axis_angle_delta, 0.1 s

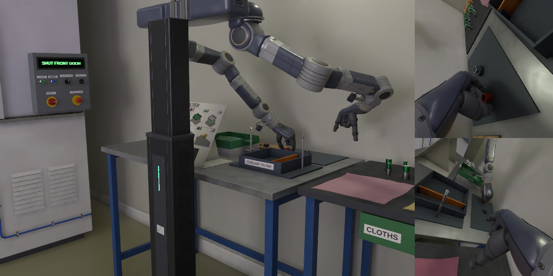R 422 -434 1022, 5 17 -98, 34 93 18, 70, tips 15 -12 123, 16 104 124, 6 43 74, -10 40 66, -21 39 60. L 561 -68 885, 40 9 -91, -21 98 0, 20, tips 15 -23 124, 15 -72 125, 6 -43 74, -10 -40 66, -21 -39 59. Base. Camera -994 -1153 1270, 67 72 -17, 73 -68 -1

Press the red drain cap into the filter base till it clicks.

right gripper: 7.1; thumb: 0.0 0.0 0.0; index: 0.0 0.2 -0.1; middle: 0.0 0.0 0.0; ring: 0.0 0.0 0.0; little: 0.0 0.0 0.0
left position: 0.0 0.0 0.0; gripper: 1.6; thumb: 0.0 -0.2 0.0; index: 0.0 0.4 0.0; middle: 0.0 -0.1 0.0; ring: 0.0 0.0 -0.1; little: 0.1 0.0 0.0
base: 0.0 0.0 0.0
